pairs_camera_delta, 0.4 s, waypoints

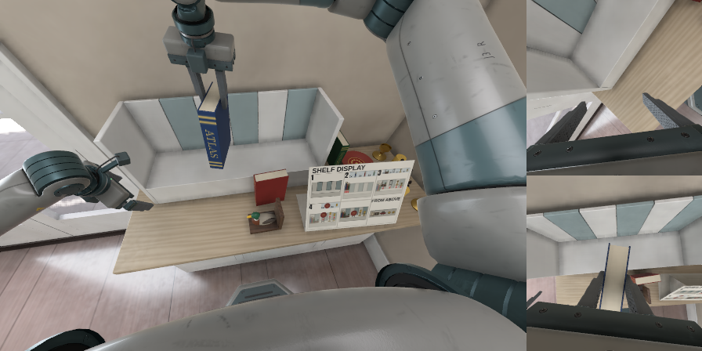R -135 -205 488, -7 37 93, 99 11 3, 44. L -428 57 575, -19 23 96, 76 65 -1, 128. Base. Camera 1524, 1 -61 -79

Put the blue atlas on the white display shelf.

R: position x=+9 y=-5 z=+2 rotation rx=-0.1 ry=-0.4 rz=+0.4 grip=-10 | L: position x=+6 y=-4 z=+2 rotation rx=-0.3 ry=-0.5 rz=+0.3 | base forward=-4 left=+45 turn_left=+4.3
